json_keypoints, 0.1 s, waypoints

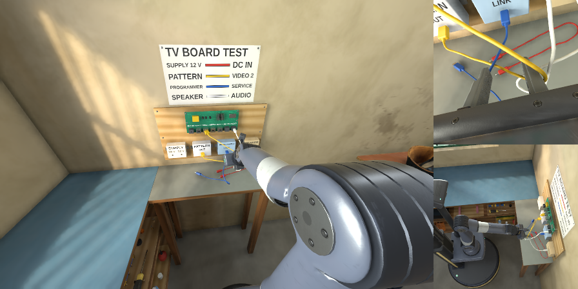R 556 -3 928, 72 6 -69, 9 -100 1, 45. Base. Head -8 32. Camera 29 141 1358, 84 -12 -53, -14 -99 0
{"arm": {"points": [469.6, -9.4, 1010.2, 553.7, 29.7, 927.3, 559.3, -35.2, 928.1]}, "base": [0.0, 0.0, 0.000], "head": [-0.138, 0.558]}

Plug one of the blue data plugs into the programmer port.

{"arm": {"points": [425.9, -6.9, 1003.2, 505.7, 39.6, 919.8, 517.7, -25.0, 921.2]}, "base": [0.3, -0.5, 0.000], "head": [-0.131, 0.562]}
